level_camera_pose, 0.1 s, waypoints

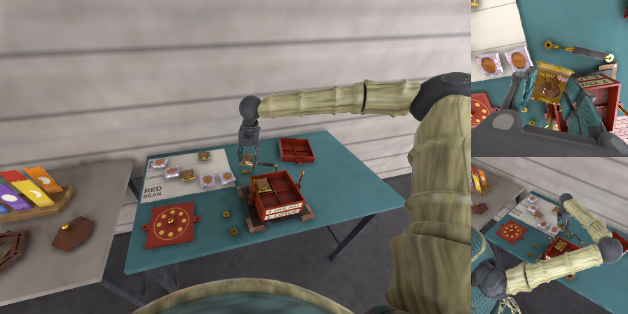R 55 520 591, 0 100 1, 97 0 -23, 51. Base. Head -10 41. Camera 694, 0 66 75, 100 0 0
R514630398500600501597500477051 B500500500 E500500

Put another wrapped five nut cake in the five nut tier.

R530629390500600500600500500050 E501500
